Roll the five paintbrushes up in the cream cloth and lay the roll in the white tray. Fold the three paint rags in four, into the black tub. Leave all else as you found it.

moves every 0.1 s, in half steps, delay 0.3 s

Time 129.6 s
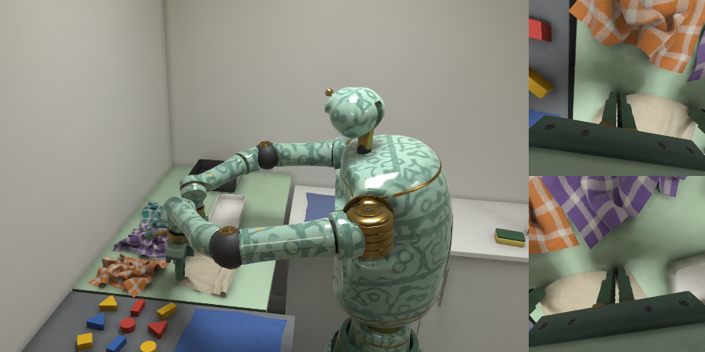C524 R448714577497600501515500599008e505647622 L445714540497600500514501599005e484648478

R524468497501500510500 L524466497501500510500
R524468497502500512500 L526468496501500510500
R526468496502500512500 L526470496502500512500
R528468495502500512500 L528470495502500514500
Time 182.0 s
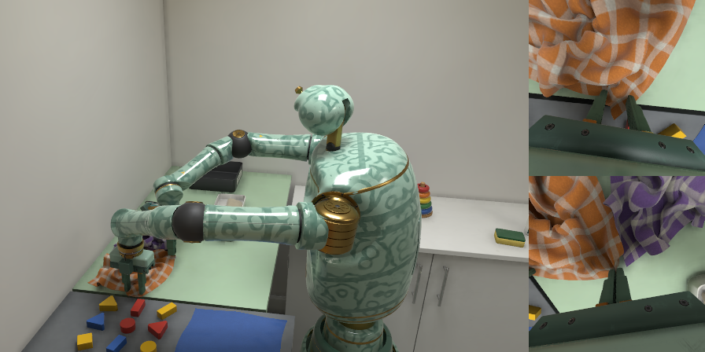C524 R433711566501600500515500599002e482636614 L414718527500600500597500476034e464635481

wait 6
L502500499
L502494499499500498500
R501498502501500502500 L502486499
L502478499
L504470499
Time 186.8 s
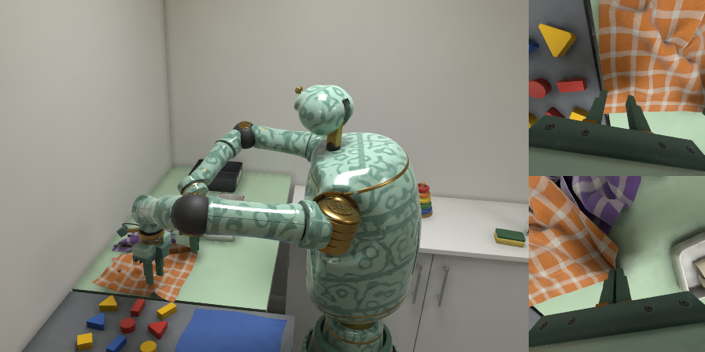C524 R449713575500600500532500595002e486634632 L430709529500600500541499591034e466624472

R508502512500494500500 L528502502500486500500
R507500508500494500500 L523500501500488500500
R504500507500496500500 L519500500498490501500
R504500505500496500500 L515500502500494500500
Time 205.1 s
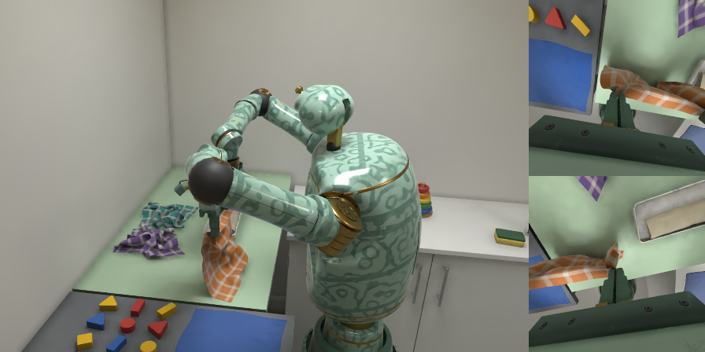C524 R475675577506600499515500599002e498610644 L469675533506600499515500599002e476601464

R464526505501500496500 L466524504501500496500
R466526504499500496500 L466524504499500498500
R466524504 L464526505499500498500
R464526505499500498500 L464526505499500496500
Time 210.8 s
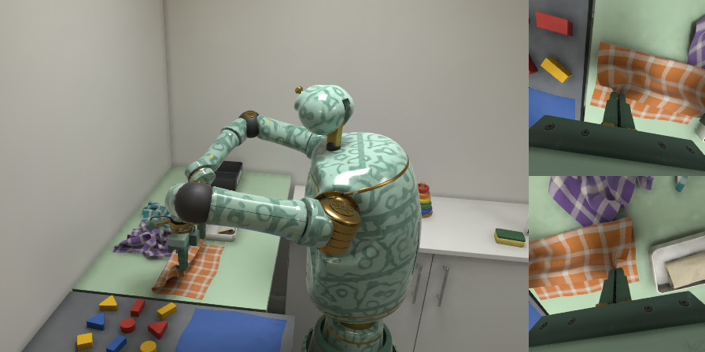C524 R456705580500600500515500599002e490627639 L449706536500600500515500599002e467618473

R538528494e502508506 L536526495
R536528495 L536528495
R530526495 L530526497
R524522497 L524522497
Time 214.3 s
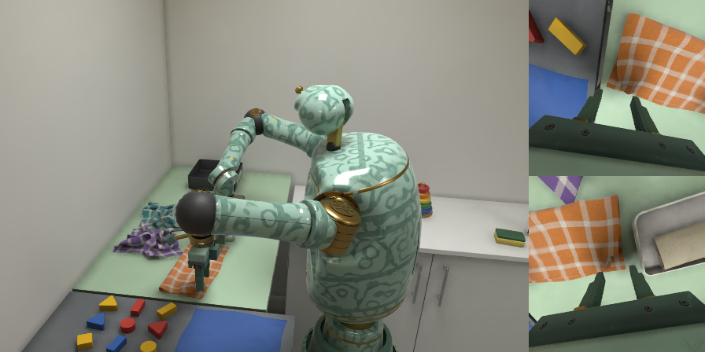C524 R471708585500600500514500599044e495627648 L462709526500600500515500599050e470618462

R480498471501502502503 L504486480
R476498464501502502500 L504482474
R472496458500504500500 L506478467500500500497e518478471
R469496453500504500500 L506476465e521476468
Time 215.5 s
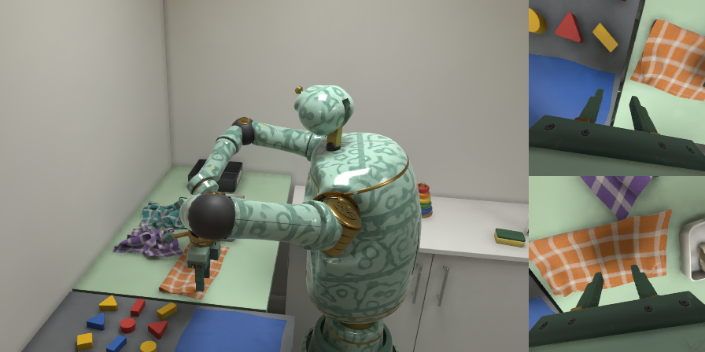C524 R456708563500600500520500598050e484630624 L465698510500600500515500599047e480612444

R498534492 L507480470
R499526496 L505484477
R501520497 L503488482e514504483
R500510500 L501494491e505510490
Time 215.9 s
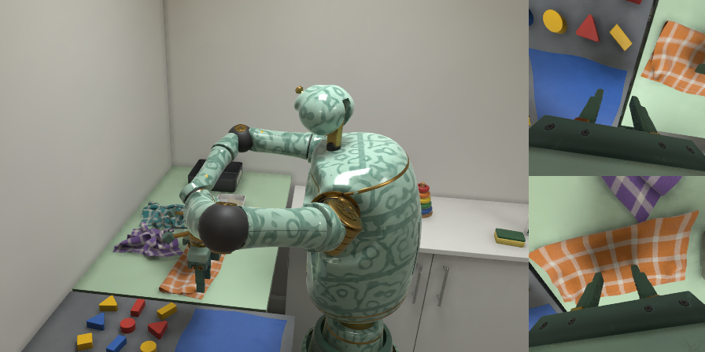C524 R453713558500600501521499598050e483634619 L466693503500600500515500599047e485612438

L501498497e501508496
hold
hold
R502498499
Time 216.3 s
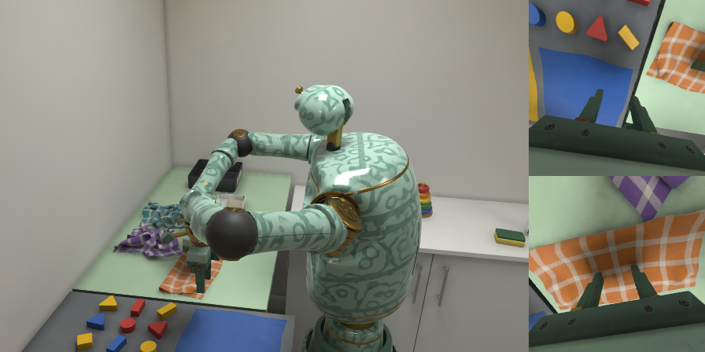C524 R453717558500600500521500598050e483637618 L466691500500600500515500599047e488613434

R502502499
R502506499
R500508500
R500508500
R502508499
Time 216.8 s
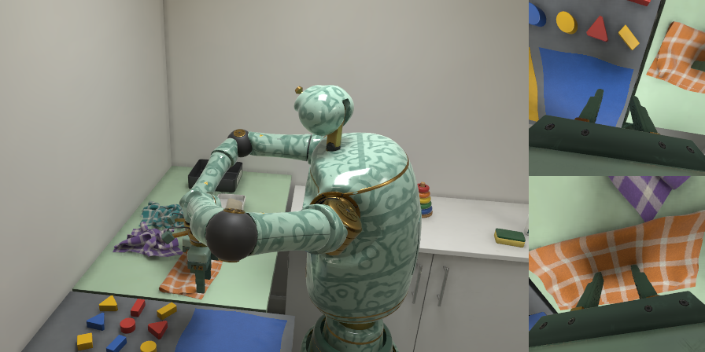C524 R453717558499600500521500598050e483637618 L466691500500600500515500599047e488613434

hold
hold
hold
hold
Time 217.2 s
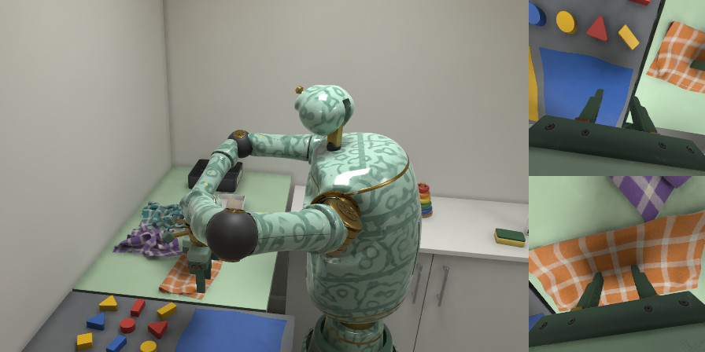C524 R453718558499600500521500598050e483638618 L466691500500600500515500599047e488613434

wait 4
R500508500499500498500
hold
hold
hold
R503506501
hold
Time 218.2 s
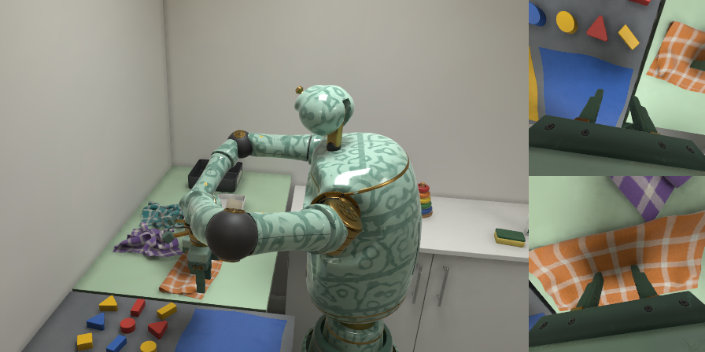C524 R453718558500600500521500598050e483638618 L466691500500600500515500599047e488613434

hold
hold
R500506500500500500494
R500508500
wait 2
R503508501500500500495
hold
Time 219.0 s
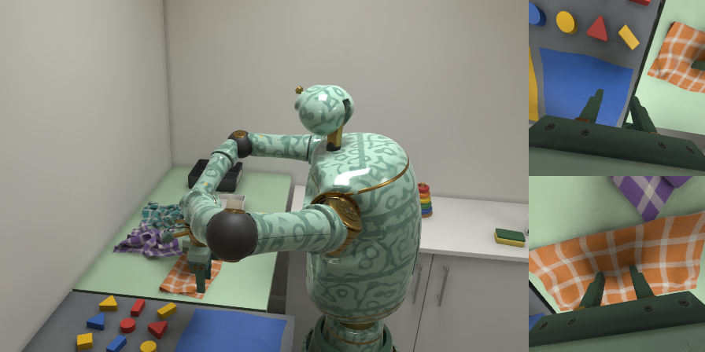C524 R453718558500600500521500598044e483638618 L466691500500600500515500599047e488613434

hold
hold
R503508501500500500495
hold
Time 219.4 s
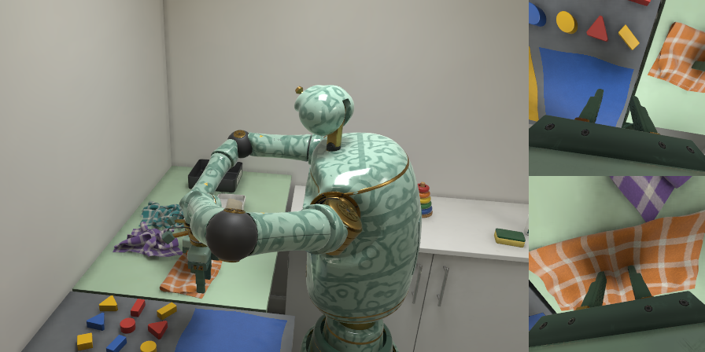C524 R453718558499600500521501598040e483638618 L466691500500600500515500599047e488613434

hold
hold
R500508500500500500494
hold
hold
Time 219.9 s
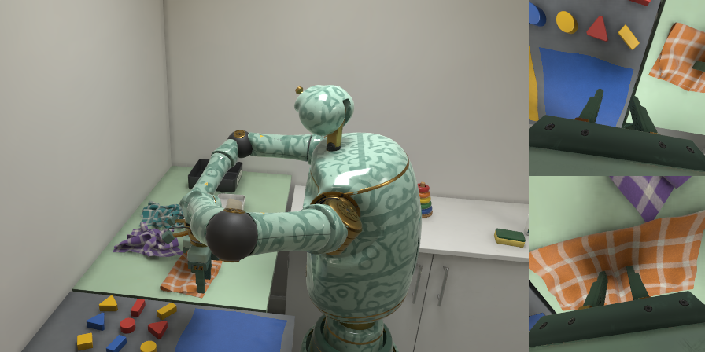C524 R453718558499600500521501598035e483638618 L466691500500600500515500599047e488613434

hold
R503508501500500500495
hold
hold
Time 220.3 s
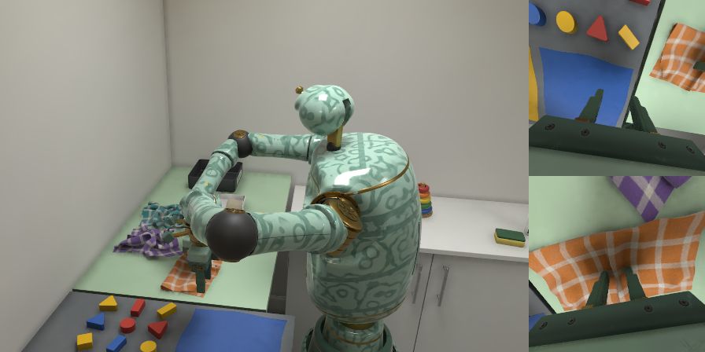C524 R453718558499600500521500598029e483638618 L466691500500600500515500599047e488613434

hold
R502508499499500498495
hold
hold
hold
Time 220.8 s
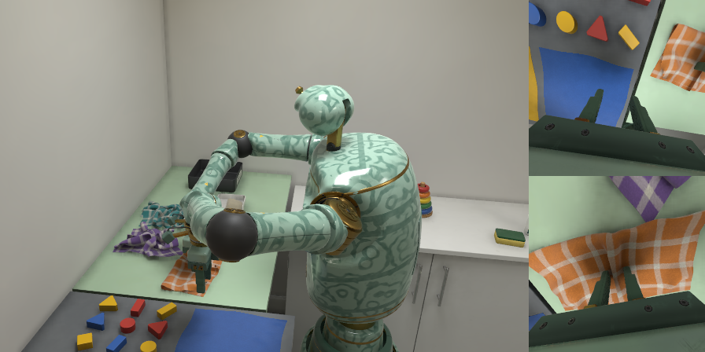C524 R453718558499600500521500598025e483638618 L466691500500600500515500599047e488613434

R501508502500500500494
hold
hold
hold
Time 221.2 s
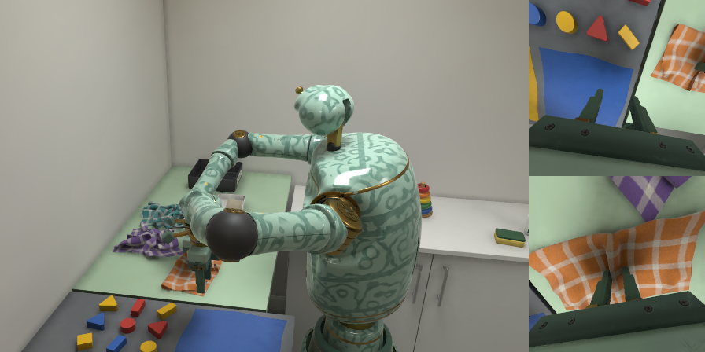C524 R453718558500600500521500598015e483638618 L466691500500600500515500599047e488613434

R502508499500500500495
hold
hold
hold
R501506502500500500496
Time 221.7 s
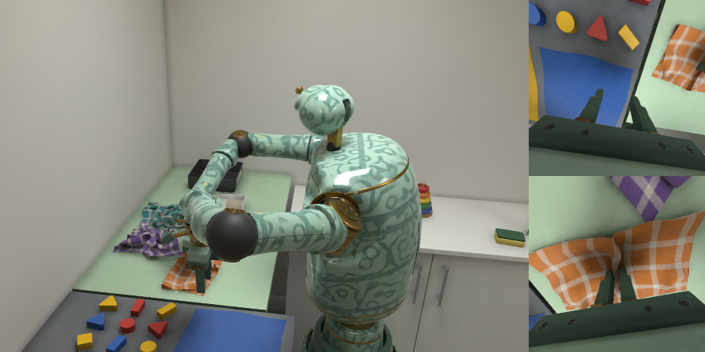C524 R453718558499600500521500598011e483638618 L466691500500600500515500599047e488613434

hold
R500508500
hold
hold
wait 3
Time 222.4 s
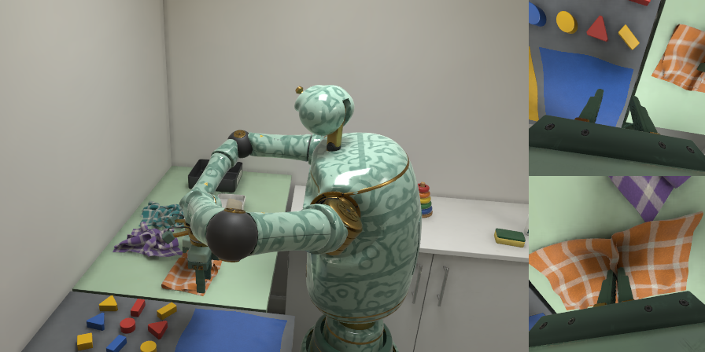C524 R453718558500600500522500598006e483638618 L466691500500600500515500599047e488613434

hold
hold
hold
hold
hold
hold
hold
R502506499
hold
R500508500
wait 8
R502506499
hold
R500508500
hold
hold
hold
hold
hold
hold
R502506499
hold
R500508500
hold
hold
hold
hold
hold
hold
R502506499
hold
R500508500
hold
hold
hold
hold
hold
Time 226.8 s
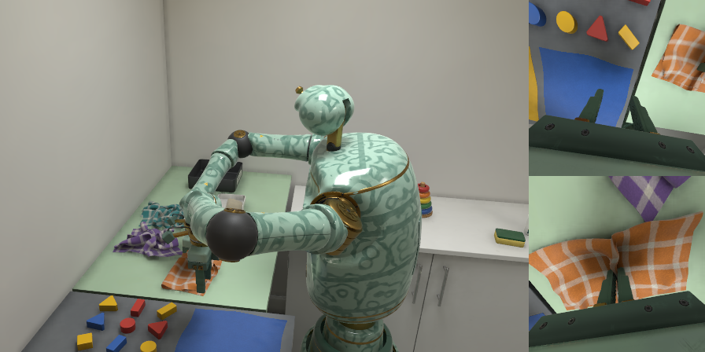C524 R453718558499600500522500598006e483638618 L466691500500600500515500599047e488613434

hold
hold
R502506499
hold
R500508500
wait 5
R500502500500500500497
R500504500
R502506499
hold
R502504499500500500497
hold
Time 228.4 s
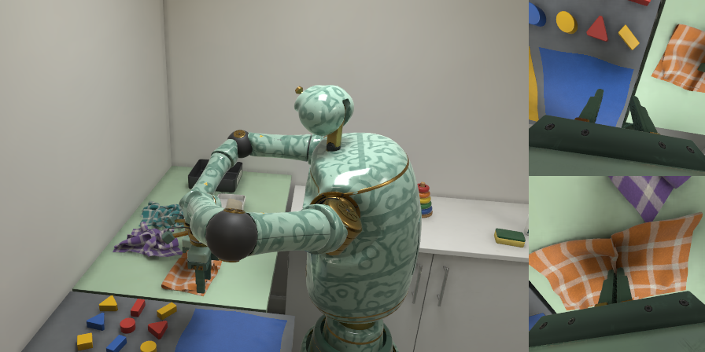C524 R453718558500600500521500598004e483638618 L466691500500600500515500599047e488613434

hold
R502494499
R502484499
R500470500
R501460502
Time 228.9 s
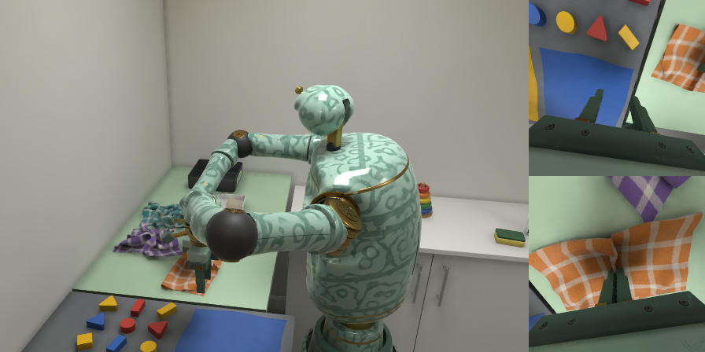C524 R453718558499600500522500598004e483638618 L466691500500600500515500599047e488613434

R501448502
R502440499
R502434499501498497500
R502434499
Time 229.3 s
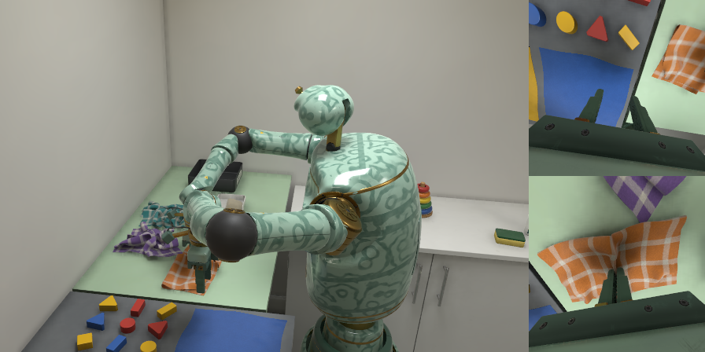C524 R453711558499600500522501598004e483634619 L466691500500600500515500599047e488613434

R501436502
R501436502
R501436502
R502436499
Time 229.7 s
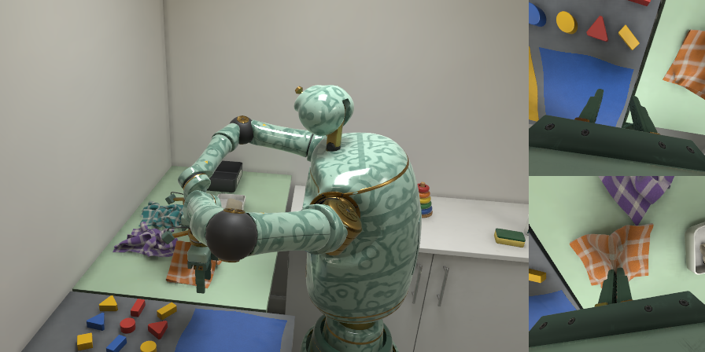C524 R453698558500600500521500598004e484626620 L466691500500600500515500599047e488613434

R499442498
R502454499
R502466499
R502474499
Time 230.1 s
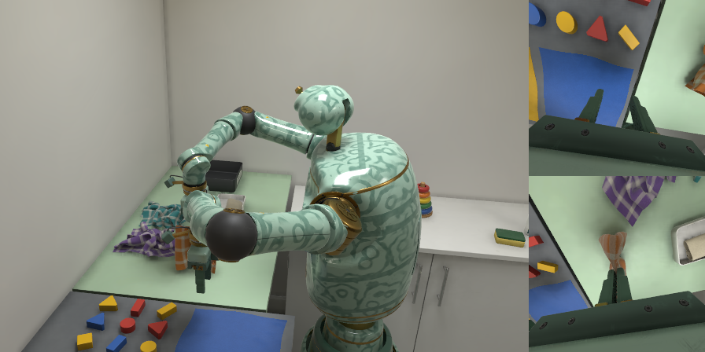C524 R453684558500600500521500598004e486618621 L466691500500600500515500599047e488613434

R500486500
hold
hold
hold
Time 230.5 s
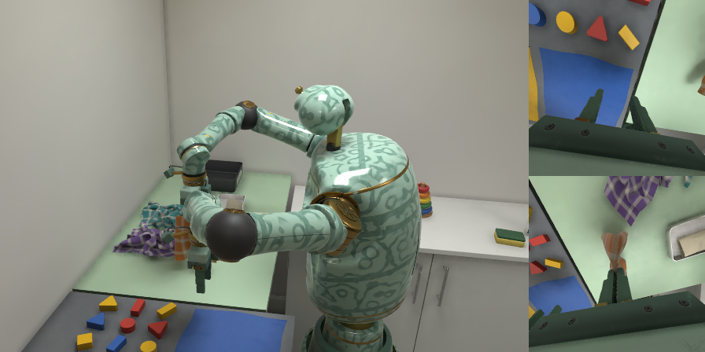C524 R453678558500600500521500598004e487614621 L466691500500600500515500599047e488613434

hold
hold
hold
hold
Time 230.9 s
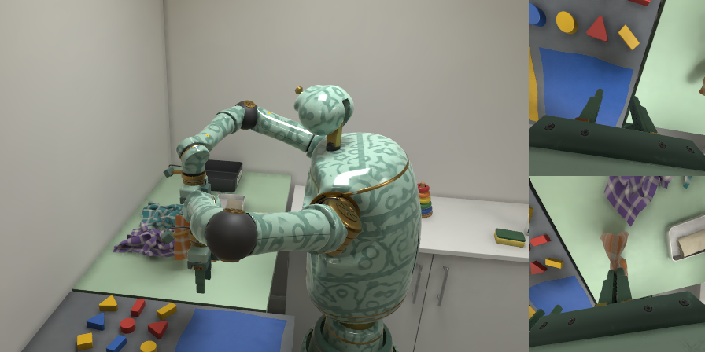C524 R453678558500600500521500598004e487613620 L466691500500600500515500599047e488613434

hold
hold
hold
hold
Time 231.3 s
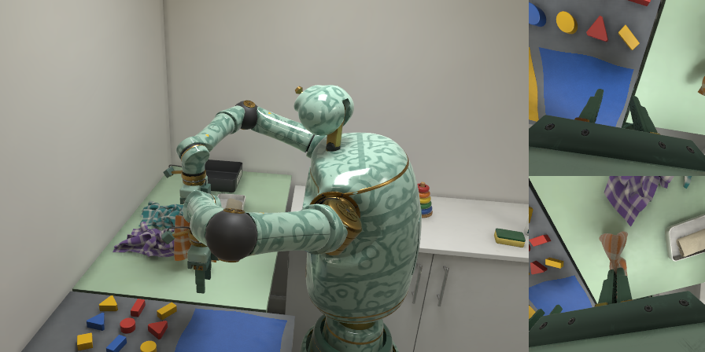C524 R453678558500600500521500598004e487613620 L466691500500600500515500599047e488613434

R502496512501504502500
R501492525501508502500
R502486539501510502500
R501484550501514504500
R501480565499518504500
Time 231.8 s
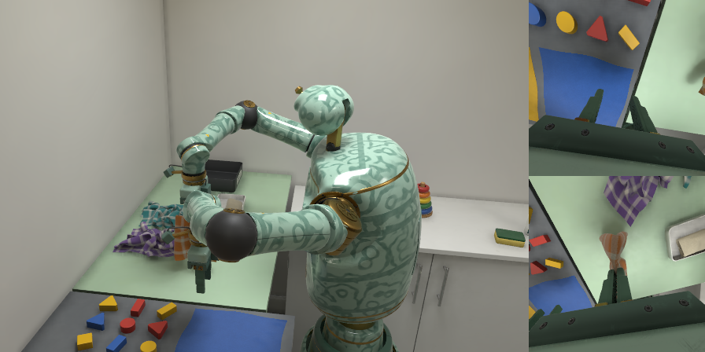C524 R453678559500600500521500598004e487613621 L466691500500600500515500599047e488613434

R501476577500522506500
R502472592500526506500
R503470602500528506500
R500470607500530508500
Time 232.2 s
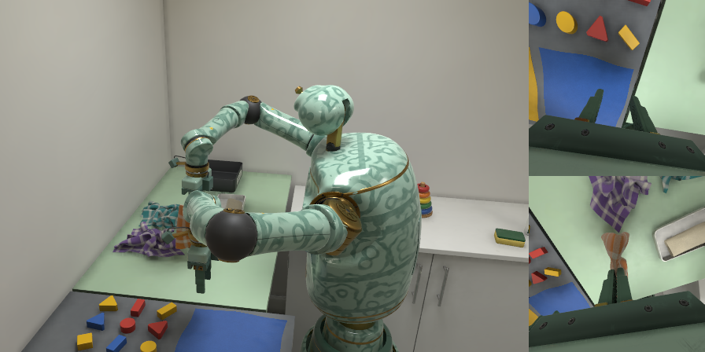C524 R453675569497600500531501595004e491611630 L466691500500600500515500599047e488613434

R497474610502532508500
R494480609499532509500
R491482610495530512500
R489486611496530514500
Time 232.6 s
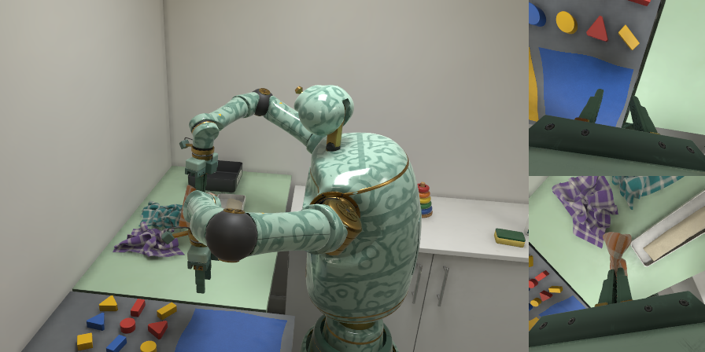C524 R453669589492600500549504587004e500609647 L466691500500600500515500599047e488613434

R487488611496532514500
R484490610496532514500
R484492610494532514500
R485492612494532514500
